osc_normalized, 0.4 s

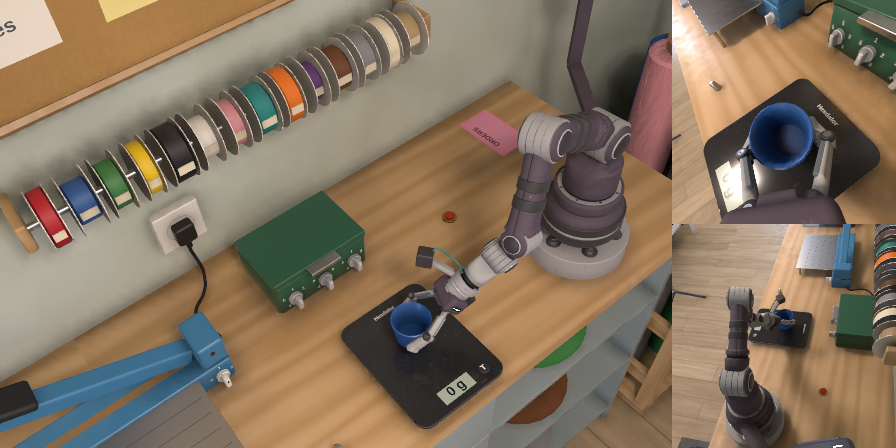R 272 244 62, 68 27 -68, 37 -93 0, 57. Camera 211 833 990, 17 -64 -75, -98 -15 -9

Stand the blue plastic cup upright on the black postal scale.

[0.000, 0.000, 0.000, 0.008, -0.013, 0.010, -0.02]
